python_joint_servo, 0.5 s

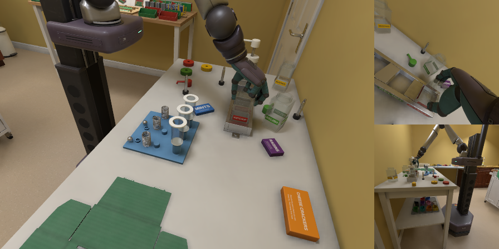R joints 20 45 2 95 -117 -12 102, 623 -126 965, -1 2 -100, 100 2 -1, 51, tips 15 14 125, 24 80 125, 6 80 125, -10 43 56, -22 42 51. Torso joints 781. Base. Camera 582 -708 1289, -18 76 -63, 96 28 7
arm.servo_j([0.346, 0.789, 0.039, 1.656, -2.040, -0.212, 1.772])
arm.gripper.move(0.051)
arm.move_thumb(0.015, 0.014, 0.125)
arm.move_index(0.024, 0.080, 0.125)
arm.move_middle(0.006, 0.080, 0.125)
arm.move_ring(-0.010, 0.043, 0.056)
arm.move_little(-0.022, 0.042, 0.051)
torso.move(0.781)
base.move(0.000, 0.000, 0.000)

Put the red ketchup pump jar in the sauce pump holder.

arm.servo_j([0.216, 0.712, -0.134, 1.645, -2.119, -0.322, 1.943])
arm.gripper.move(0.077)
arm.move_thumb(0.016, -0.002, 0.124)
arm.move_index(0.023, 0.095, 0.125)
arm.move_middle(0.006, 0.095, 0.125)
arm.move_ring(-0.010, 0.041, 0.058)
arm.move_little(-0.022, 0.040, 0.053)
